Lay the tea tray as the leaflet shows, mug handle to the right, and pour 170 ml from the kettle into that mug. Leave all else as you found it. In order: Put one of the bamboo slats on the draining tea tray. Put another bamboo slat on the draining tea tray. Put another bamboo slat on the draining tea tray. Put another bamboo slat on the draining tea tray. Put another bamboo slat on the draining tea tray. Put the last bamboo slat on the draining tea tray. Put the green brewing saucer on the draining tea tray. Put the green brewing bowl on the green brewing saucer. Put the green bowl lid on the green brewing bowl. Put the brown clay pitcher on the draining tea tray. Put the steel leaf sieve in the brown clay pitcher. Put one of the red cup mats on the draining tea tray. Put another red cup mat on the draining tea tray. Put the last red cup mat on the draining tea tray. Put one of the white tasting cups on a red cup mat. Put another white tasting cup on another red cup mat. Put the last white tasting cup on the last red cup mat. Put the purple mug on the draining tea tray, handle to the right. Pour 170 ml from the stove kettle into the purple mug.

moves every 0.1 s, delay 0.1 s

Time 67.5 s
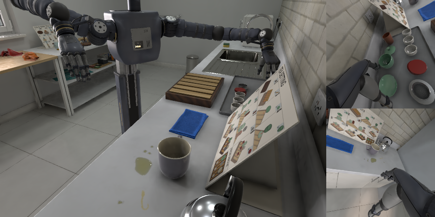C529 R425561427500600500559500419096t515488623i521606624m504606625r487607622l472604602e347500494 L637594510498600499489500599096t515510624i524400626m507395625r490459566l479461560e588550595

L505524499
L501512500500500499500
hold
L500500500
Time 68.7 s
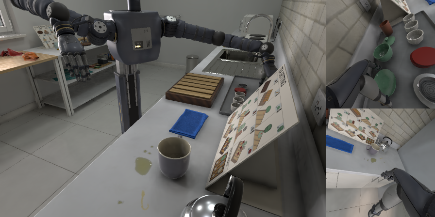C529 R425561427500600500559500419096t515488623i521606624m504606625r487607622l472604602e347500494 L640610508500600500489500599090t515507625i523403627m507400625r490459566l479461560e587557590

Lt500499500i500495499
Lt500493501i500496501m500501500r500500498l500499498
Li500499501m500502500r500500497l501500497
Lt500492501i500504501m500505500l501500497
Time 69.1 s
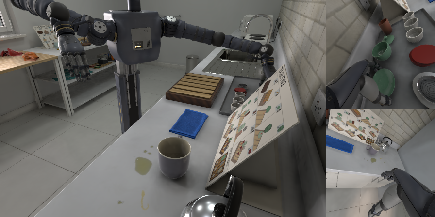C529 R425561427500600500559500419096t515488623i521606624m504606625r487607622l472604602e347500494 L640612508500600500489500599085t515503625i524402625m507405625r490459566l479461560e587557590

Lt500494501r500500497l501500497
L500499500r500500497
L500492500l500500498
L499482500r500500497l500500498
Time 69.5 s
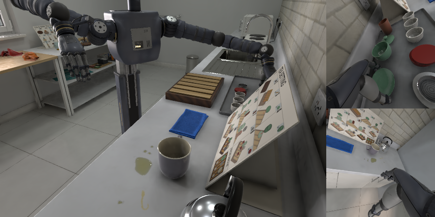C529 R425561427500600500559500419096t515488623i521606624m504606625r487607622l472604602e347500494 L640612508500600500489500599081t515501625i524404626m507407625r490460562l479461556e587557590

L496466501e503484508
L492452504
L482446509500501500500r500499498l500499499
L470451514500505500500
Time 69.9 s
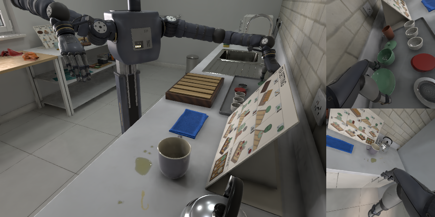C529 R425561427500600500559500419096t515488623i521606624m504606625r487607622l472604602e347500494 L638598508500600500489500599080t515501625i524404626m507408625r490460559l479461554e588552593

L458466520500513500500
L449483523501522501500
L446499525501526501500r499499499l500499499
L445509525500527501500
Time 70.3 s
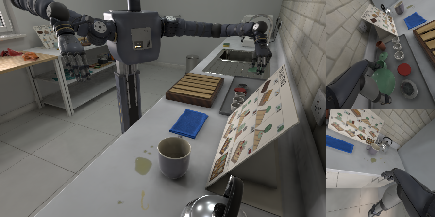C529 R425561427500600500559500419096t515488623i521606624m504606625r487607622l472604602e347500494 L621583516500600500507500600080t515501625i524404626m507408625r490459558l479460553e586546607

L445515525500527501500
L446517525500527501500
L446519525500527501500
L446519524500527502500
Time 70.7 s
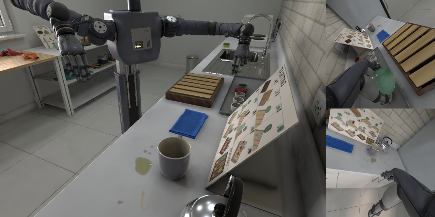C529 R425560427500600500559500419096t515488623i521606624m504606625r487607622l472604602e347500494 L598588527501600500545499589080t515501625i524404626m507408625r489458557l478459552e582544619

L449518522501525502500
L455515520500522501500
L467511515500517501500
L479507510500510501500
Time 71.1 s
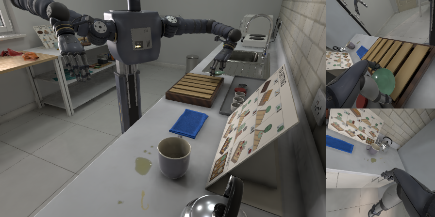C529 R425561427500600500559500419096t515488623i521606624m504606625r487607622l472604602e347500494 L576595536500600500574500567080t515501625i524404626m507408625r489458557l478459552e579542626

L490504504500505501500
hold
hold
hold
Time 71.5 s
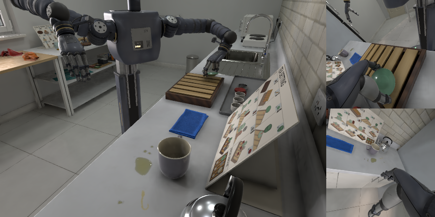C529 R425561427500600500559500419096t515488623i521606624m504606625r487607622l472604602e347500494 L570597538500600500581500559080t515501625i524404626m507408625r489458557l478459552e578541626

L500503500501500502500
L500505501502500503500
L500508500502500503500
L500510500t500496500m500501500
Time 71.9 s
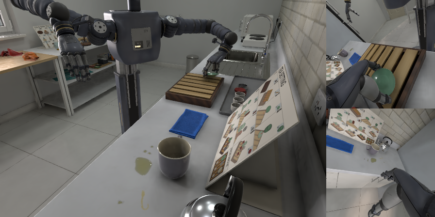C529 R425561427500600500559500419096t515488623i521606624m504606625r487607622l472604602e347500494 L570598539497600502581501559080t515501625i524404626m507408625r489458557l478459552e579542626

L500508500t500499500i500501500
L500504500t500501500i500499500m500499500
L500502500t500502500i500497500m500498500
Lt500503500i500496500m500496500
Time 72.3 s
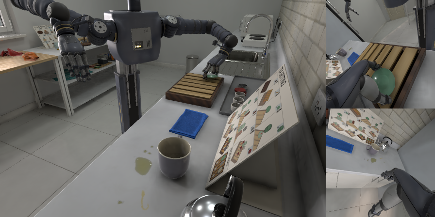C529 R425560427500600500559500419096t515488623i521606624m504606625r487607622l472604602e347500494 L570601538496600503581502559081t515502625i524404626m507408625r489458557l478459552e579543625

Lt500504500i500496500m500495500
Lt500505499i500496499m500490500r500501504l500500502
Lt500504499l500500503
Lt500503499i500498499l500500504
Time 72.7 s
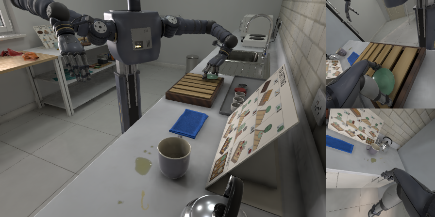C529 R425561427500600500559500419096t515488623i521606624m504606625r487607622l472604602e347500494 L570602538496600503581502559092t515507625i524398626m507401625r490458558l478459552e579543625

L500498500i500496499r500500502l501502505
L500492500r500500502l501502503
L503484498500499500500t500496501i500500499m500504500r500501505l501502503
L514479487500495500500t500494501i499500500m500502500r500501503
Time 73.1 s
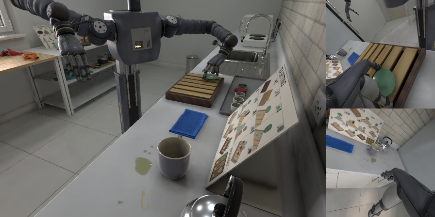C529 R425561427500600500559500419096t515488623i521606624m504606625r487607622l472604602e347500494 L570600538496600503581502559096t515510624i524397625m507396625r490459562l478460558e579543625

L527480474500490499500t501490502i500502501m500504500r500500499l500500499e509506482
L538487463500486499500t500498500i500501500m500501500r500500501l500500501e512509472
L545494457500483499500t500497501i500504501m500503500r500499500l500499499
L548498455500481499500t500503500i500499500m500501500r500500502l501500501
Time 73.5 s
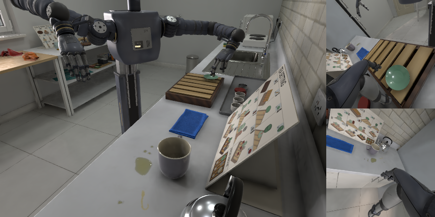C529 R425560427500600500559500419096t515488623i521606624m504606625r487607622l472604602e347500494 L581592529496600502572501569087t515502625i524399626m507400625r490460564l478461558e582545618

L548498455500481498500t500503499i500500499
L548498456500481498500t500503499i500499499
L548498455499481498500e506505456
L548498455499480498500i501500500e504500455
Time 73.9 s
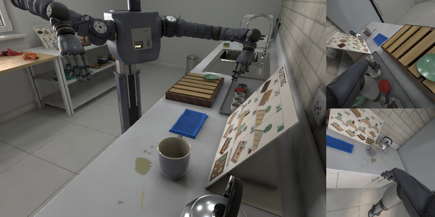C529 R425560427500600500559500419096t515488623i521606624m504606625r487607622l472604602e347500494 L602591510497600502550500587089t515505625i523401626m507401625r490460566l479461559e587551600

L548499455500481497500i500501500e501497451
L545501458500482497500
L538504464500484498500
L525510477499490498500
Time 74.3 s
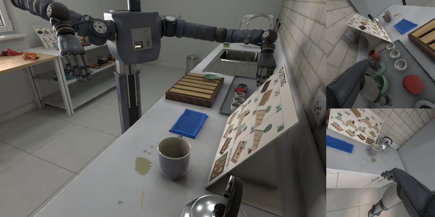C529 R425561427500600500559500419096t515488623i521606624m504606625r487607622l472604602e347500494 L623591491498600501524500597090t515505624i524401625m507401625r490460566l479461559e588550578

L512515490
L504511498
hold
hold
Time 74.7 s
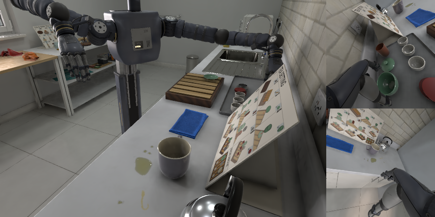C529 R425561427500600500559500419096t515488623i521606624m504606625r487607622l472604602e347500494 L630595484499600500515500599090t515505624i524401625m507401625r490460566l479461559e587551568

hold
L499505499
L499510499
L499514499
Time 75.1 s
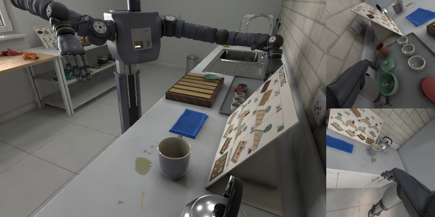C529 R425561427500600500559500419096t515488623i521606624m504606625r487607622l472604602e347500494 L629596484500600500515500599090t515505624i524401625m507401625r490460566l479461559e587551568

L500516499t500496500i500505500m500504500
L500514499t500488500i500512500m500512500
L500510500t500496500i500502500m500502500
Lt500499500i500502500m500502500
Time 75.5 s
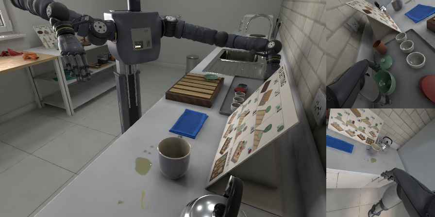C529 R425561427500600500559500419096t515488623i521606624m504606625r487607622l472604602e347500494 L629602484500600500515500599079t515501625i523407625m507406625r490460566l479461559e586554568

Lt500499500m499500500
Lt500495500i500505500m500505500
L500500500t500498500i500503500m500503500
Li501500500m501500500
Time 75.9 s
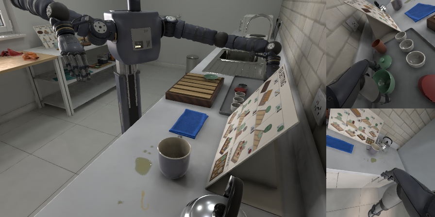C529 R425561427500600500559500419096t515488623i521606624m504606625r487607622l472604602e347500494 L629603484500600500515500599073t515497625i523409625m506409625r490460566l479461559e586555568

Lt500497500i500502500m500502500
L500499500t500491500i500504500m500505499r500500497l500500498
L499492500t500488500i499506500m499506499
L497483503500501500500r500500497l501500497
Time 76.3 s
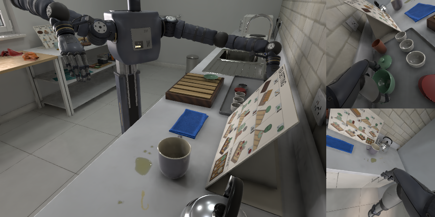C529 R425561427500600500559500419096t515488623i521606624m504606625r487607622l472604602e347500494 L629603484500600500515500599069t515495625i524411625m507410625r490460565l479461559e586555568

L486475513500505500500t501488500i500506500m500507500r500500497l501499497
L473472526500509500500e508492540
L462477537500514500500r500500497l500500498e507492549
L455484544500518501500r500499497l500500498e503493552
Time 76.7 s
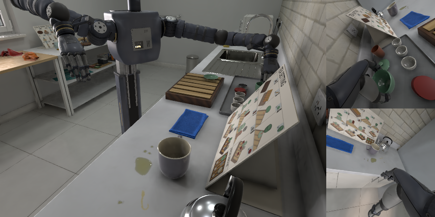C529 R425561427500600500559500419096t515488623i521606624m504606625r487607622l472604602e347500494 L623594489500600500522500598068t515494625i524412625m506411625r490460561l479460555e588552577

L452488545500519501500
L452489545501519501500r500499497l500499498
L451488545501519501500
L451487546500520501500
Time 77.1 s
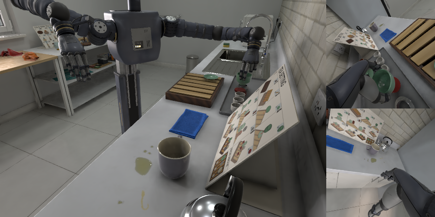C529 R425560427500600500559500419096t515488623i521606624m504606625r487607622l472604602e347500494 L603588508501600500547500588068t515494625i524412625m507412625r490459558l479460553e587549599

L452488546500520501500t500488499r500499499l500499499
L452488545500519501500
L455490542501518501500
L460494537501516501500t500490500i499505500m500505499r500499499l500499499
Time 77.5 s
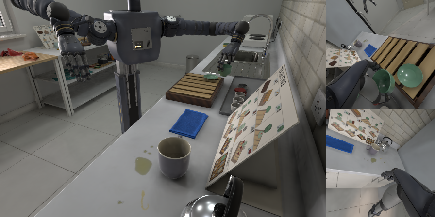C529 R425560427500600500559500419096t515488623i521606624m504606625r487607622l472604602e347500494 L582583527501600500570500571067t515494624i524412625m507411625r490458557l478459552e582544617

L474504524500510501500t500493500i499504500m500504499
L488512511500504501500t499495500i499503500m500503499r500499501l501500501
L496510504t499496500i500502500m500502500r500500502l501501502
Lt500497500i500501500r500501503l501501503
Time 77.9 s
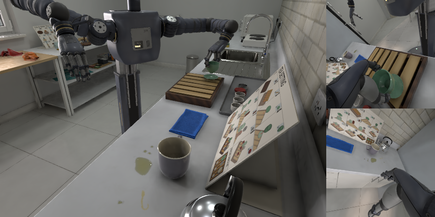C529 R425560427500600500559500419096t515488623i521606624m504606625r487607622l472604602e347500494 L570584538501600500580499559068t515495624i524412625m507411625r490457556l478458551e578540626

L501500500500500501500m500501500r500501503l500501503
L500499500m500502500r500501503
Lt500496500
L500501500t500495500i500502500m500503500
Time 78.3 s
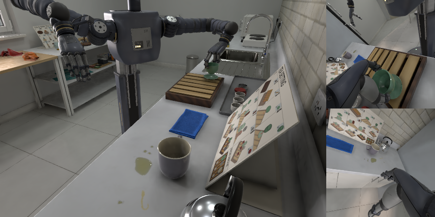C529 R425561427500600500559500419096t515488623i521606624m504606625r487607622l472604602e347500494 L570585538500600500581500559069t515495624i524412625m507411625r490459560l478459555e578540627

L500506501
L500511501499500500500
L500514501
L500514501t500497500i500501500m500502500
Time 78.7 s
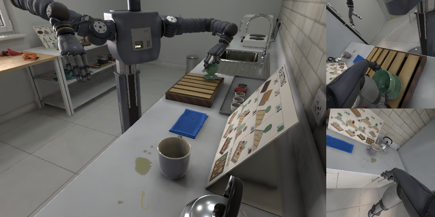C529 R425561427500600500559500419096t515488623i521606624m504606625r487607622l472604602e347500494 L570587538499600500581501559069t515495624i524412625m507411625r490459561l478459555e578540627

L500511500t500499500m500501500
L500506500t500501500i500499500m500499500
L500502500t500502500i500498500m500498500
Lt500503500i500496500m500496500
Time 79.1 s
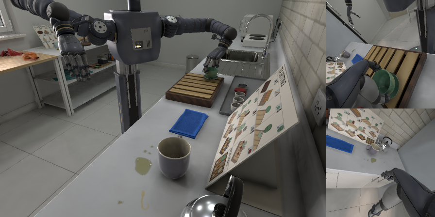C529 R425561427500600500559500419096t515488623i521606624m504606625r487607622l472604602e347500494 L570592538499600499581501559070t515496624i524411625m507411625r490459561l478459555e578540627

L499500500t500504500i500495500m500495500
Lt500509500i500491500m500491500r500500502l500500502
L500500500m500494500l501501503
hold
